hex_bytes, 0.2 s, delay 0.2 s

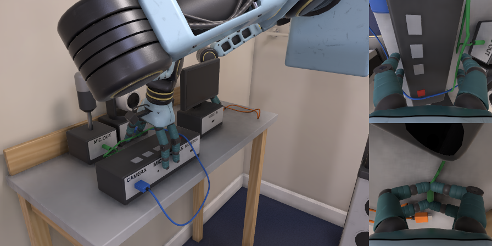R 76 426 1049, -1 100 -3, -98 -1 19, 0, tips 19 -7 107, 19 7 107, -19 4 103, -19 -7 107. L -80 344 642, -18 97 14, -76 -23 61, 112, tips 18 65 131, 19 -65 131, -19 -65 131, -19 65 131. Base. Camera 417, 0 40 92, 100 0 0

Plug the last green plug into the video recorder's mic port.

8037FA7FC800800800FFF8008008008007F47F68007F07F180080F7F87FB8868178008008000B9800800800800800800800800800800800800800800800
